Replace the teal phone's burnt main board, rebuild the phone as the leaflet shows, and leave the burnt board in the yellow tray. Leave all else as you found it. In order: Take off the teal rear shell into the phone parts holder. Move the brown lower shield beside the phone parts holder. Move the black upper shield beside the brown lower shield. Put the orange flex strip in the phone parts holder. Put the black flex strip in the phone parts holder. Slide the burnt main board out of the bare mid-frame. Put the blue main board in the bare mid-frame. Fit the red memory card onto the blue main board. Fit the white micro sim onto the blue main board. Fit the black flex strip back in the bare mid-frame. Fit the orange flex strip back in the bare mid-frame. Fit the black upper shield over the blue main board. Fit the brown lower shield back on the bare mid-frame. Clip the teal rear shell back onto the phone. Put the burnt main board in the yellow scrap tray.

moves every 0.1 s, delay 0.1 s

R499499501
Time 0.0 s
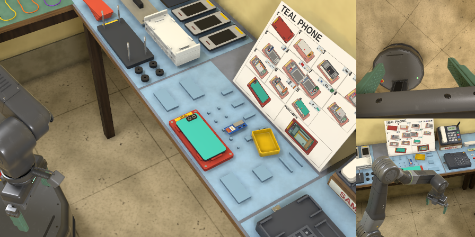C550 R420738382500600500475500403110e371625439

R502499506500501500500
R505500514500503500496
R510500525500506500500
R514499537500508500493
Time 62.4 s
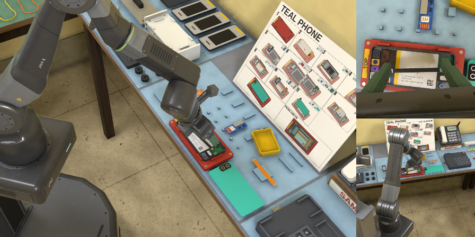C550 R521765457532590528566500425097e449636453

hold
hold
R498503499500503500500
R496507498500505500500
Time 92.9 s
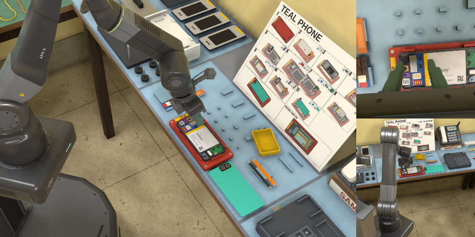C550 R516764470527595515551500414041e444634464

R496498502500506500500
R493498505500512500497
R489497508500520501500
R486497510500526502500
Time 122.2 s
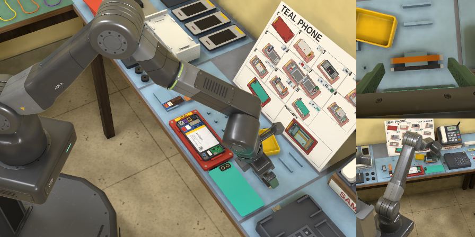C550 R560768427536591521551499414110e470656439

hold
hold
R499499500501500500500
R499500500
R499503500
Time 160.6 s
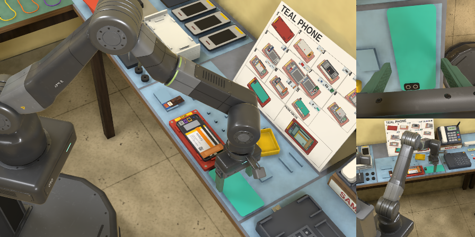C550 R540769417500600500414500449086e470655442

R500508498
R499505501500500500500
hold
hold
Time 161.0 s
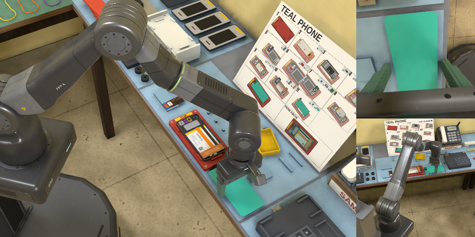C550 R541773416500600500414500450086e472657441

R499499500500500500497
hold
hold
hold
R499499500500500499497
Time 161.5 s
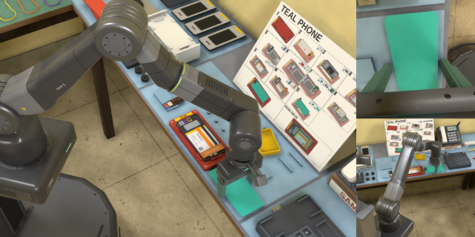C550 R541773416500600500414500450083e472657441

hold
R499499500500500500497
hold
R499499500500500500497
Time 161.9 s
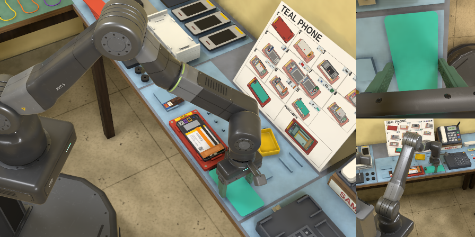C550 R541773416500600500414500450077e472657441

R499499500
R499499500500500500497
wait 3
R499495500
R498490502
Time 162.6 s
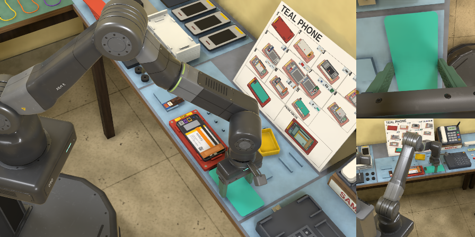C550 R541772416500600500414500450075e471657441

R495486509
R490484519
R483483530
R478486539
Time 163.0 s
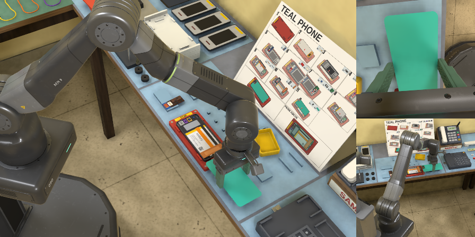C550 R537766423500600500414500450075e466651445

R476491543
R476496544
R477499542
R479500539
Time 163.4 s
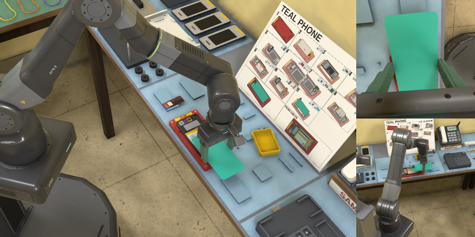C550 R528764440500600499414500450075e460645453

R480502535
R482505531
R486505524
R490503516
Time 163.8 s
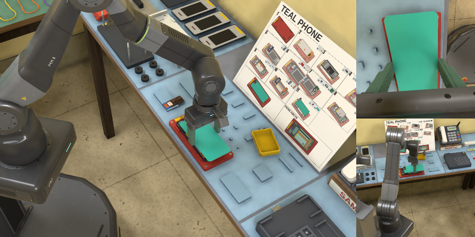C550 R520765455500600499414500450075e455641461

R494501508
R498500502
hold
hold
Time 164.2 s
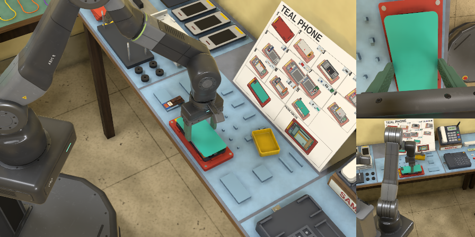C550 R519766458500600499414500450075e454641463

R499504499500499500500
R499509499500499500509
R499507500
hold
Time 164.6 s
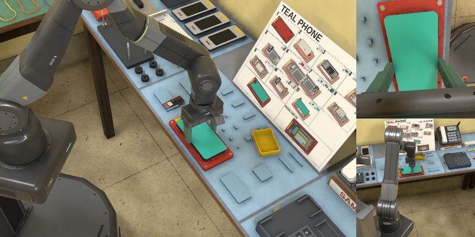C550 R519769458500600500414500449075e456642463

hold
hold
hold
R499497499
R499494499500500500478
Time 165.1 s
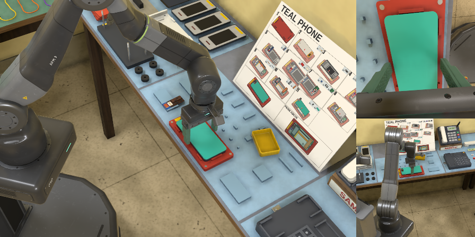C550 R519769458500600499414500449084e456642463

R499494500
R499497500500500500460
R499499500500500500460
R499500499500500499468
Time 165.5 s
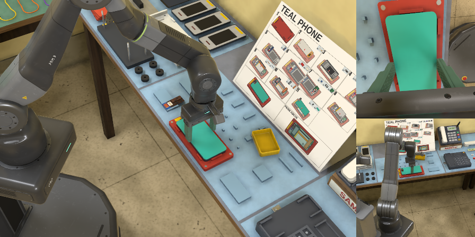C550 R519767458500600499414499449050e455641463

hold
R499501500
R499503500
R499504500
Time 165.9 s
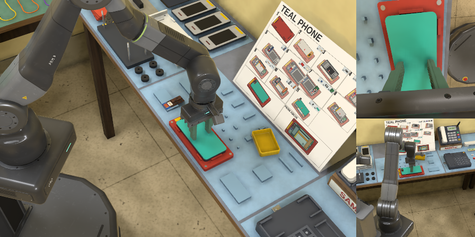C550 R519768458501600499414500449040e455641463

R499505499
R499506499
R499509499
R498512499
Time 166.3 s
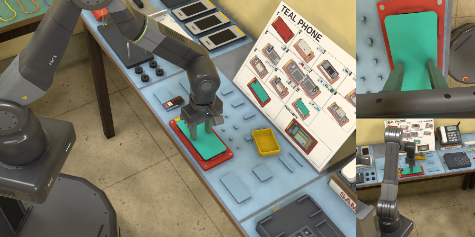C550 R518769458501600499414500449040e456642463

hold
R499511499500500501500
hold
hold
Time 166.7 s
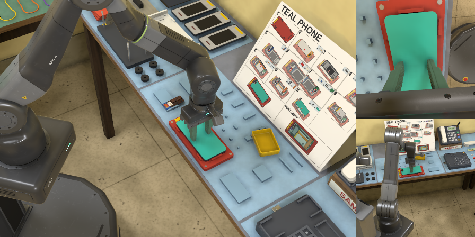C550 R518769458500600500414500449040e456642463

R498504500500499500500
R496497503500496500497
R492493511501486501500
R487490519501476501494
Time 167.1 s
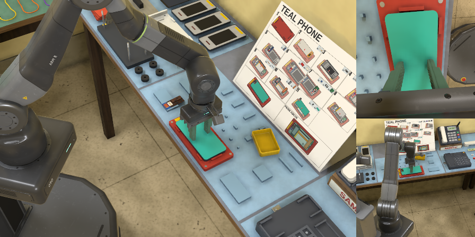C550 R518768459500600500417500444040e455642463

R484490524501469501500
R482492527502465502496
R482496527502464502500
R482499527501464502497
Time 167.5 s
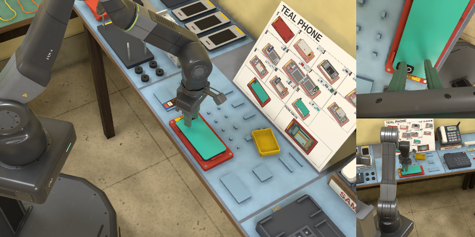C550 R511765470497600501452500412029e450638468

R482499527501464503500
R482499527501465503497
R483500526500466502500
R484502525500467502497
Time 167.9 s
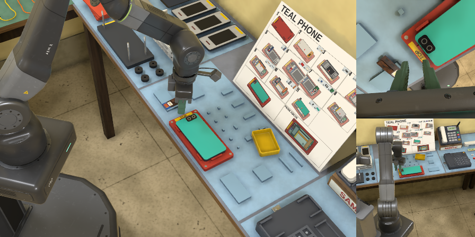C550 R504765482493600500504500400023e446637474

R484504524500469502500
R486506521500472502500
R489505516500479501500
R492504510500486501500
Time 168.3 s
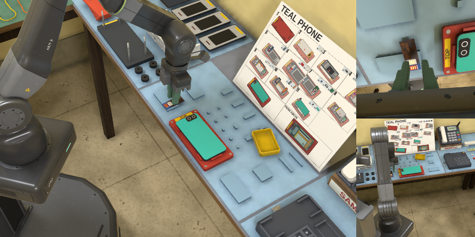C550 R497767493492600495550500413020e444638482

R495502504
R498500501500498500500
hold
hold
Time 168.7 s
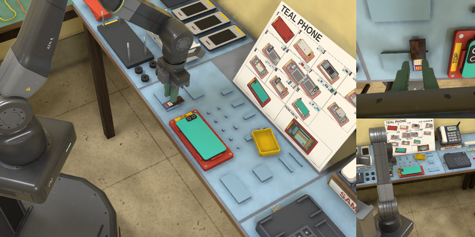C550 R496768494491599494555500417020e443638483

R500504499500501500500
R500509499
R499510499500501500500
R499508499
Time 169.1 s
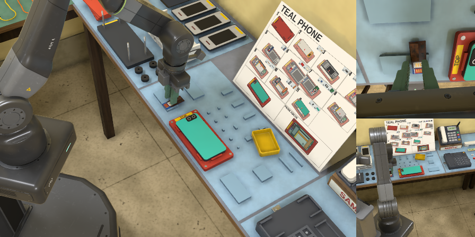C550 R496770494491599494555500416020e445639483

hold
R499501500
R499501500500500500497
hold
hold
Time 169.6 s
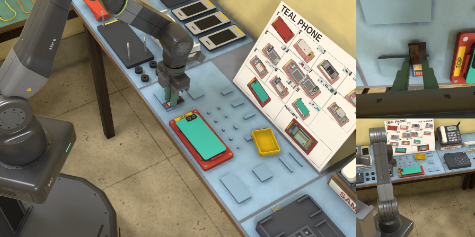C550 R496772494491599494554500416021e446640484

hold
R499500500500500500497
hold
R499501499501500500497
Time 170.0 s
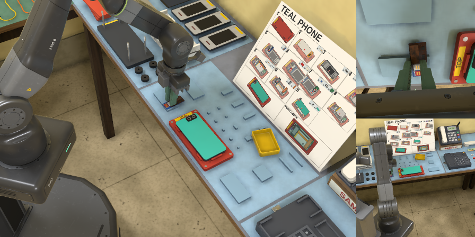C550 R496772494491599494554500416015e446640484

hold
R499500499500500500500
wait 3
R499496499
R500492499
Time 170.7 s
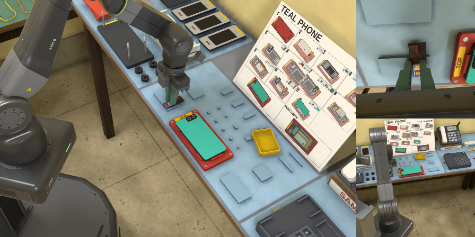C550 R496772494492599494554500416013e446640484

R504486496500504500500
R511483492500510500500
R523484486500520500500
R535487480500528500500
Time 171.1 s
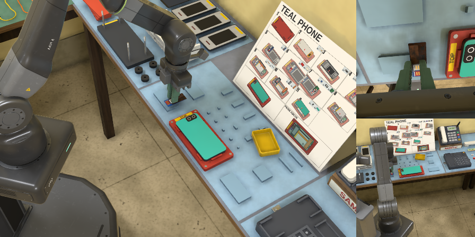C550 R499767493491599495548500412013e445639482

R541490476500532500500
R542492475500534500500
R542495475500535500500
R542497475500535500500
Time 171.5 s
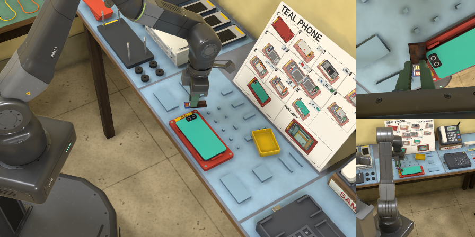C550 R516762483489599500503500400013e453642475

R542498475500535499500
R542499475500535499500
R542499475500534500500
R542500475500534500500
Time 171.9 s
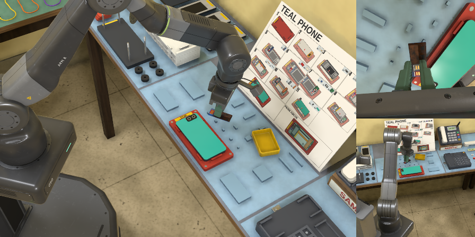C550 R535762473491599505452500412013e464650468

R542501476500534499500
R540503477500533499500
R537505478500531499500
R533506480500528499500
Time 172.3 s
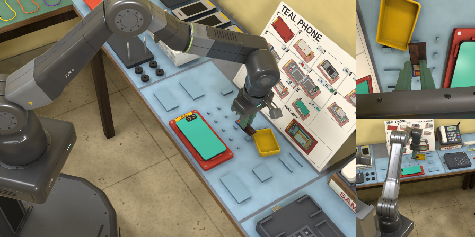C550 R553762462494599509415500447013e474661462

R525504485500521499500
R516502490500513500500
R507500496500506500500
hold
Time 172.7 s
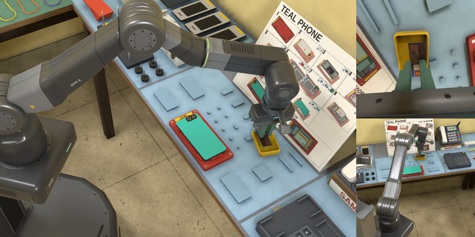C550 R565765455497599510403500478013e481670459

R499499499499500499500
hold
hold
R498505501
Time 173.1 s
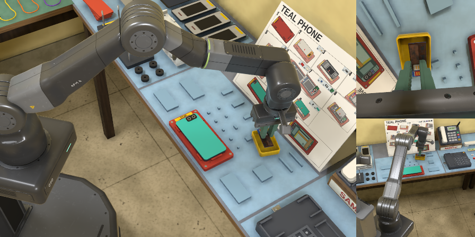C550 R566765455498600509402500479013e481670459

R498511501501500500500
R498514501
R499514499
R499511500
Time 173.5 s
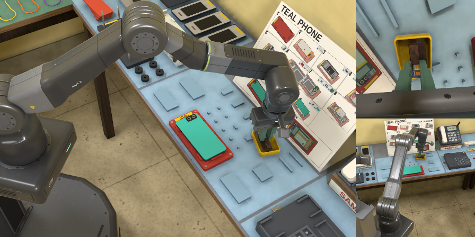C550 R565769455498599510402500479013e482672459

R499507500500500500507
R499503500
hold
hold
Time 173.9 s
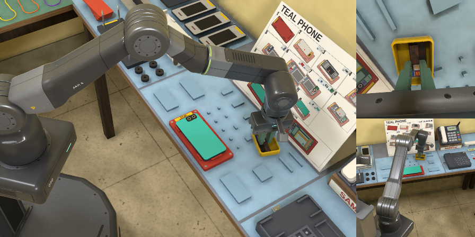C550 R565773456498599510402500479013e483674459

hold
hold
R499491499
R498483499500500500510
R495476497
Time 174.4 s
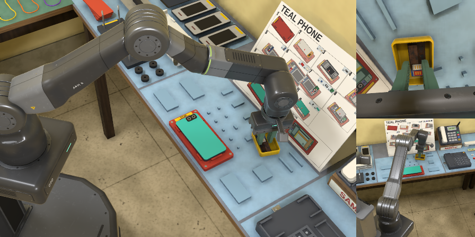C550 R565771455497599510402500479029e482672459

R490472494500500500521
R484466491
R481463489500500499509
R484469490
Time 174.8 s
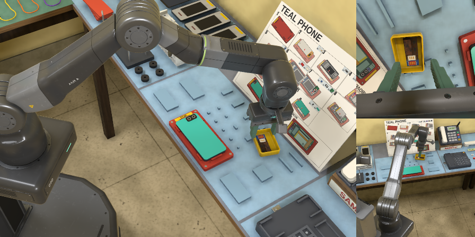C550 R560758453498599510402500479060e475661457

R489479493
R494490497500500501500
R497496499
hold
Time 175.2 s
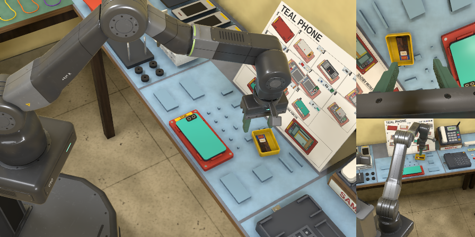C550 R557750450498599510402500479060e472657456

hold
hold
hold
hold
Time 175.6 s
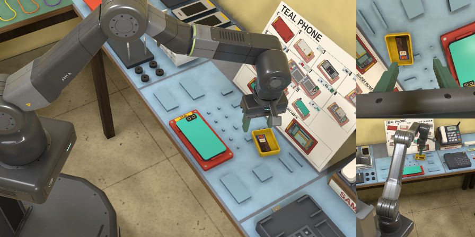C550 R557750450498599510402500479060e472657456

hold
hold
hold
hold
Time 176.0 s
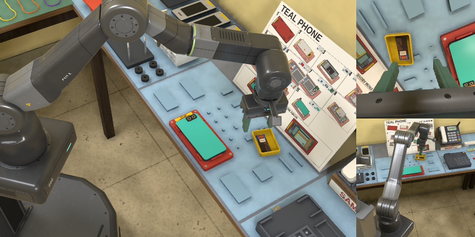C550 R557750450498599510402500479060e472657456

done
